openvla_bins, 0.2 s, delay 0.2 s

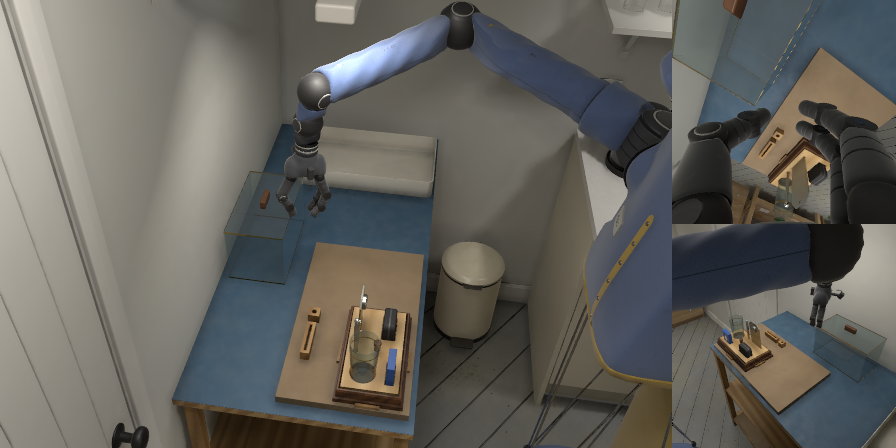R -90 -43 1883, -8 80 59, 94 -14 32, 35, tips 0 -29 176, 15 28 178, -15 28 178. Base. Camera 1463, 2 -75 -66

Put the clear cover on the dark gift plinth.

103 109 148 118 153 141 59 128 128 128 128 128 128 128 128 128 128 128 128
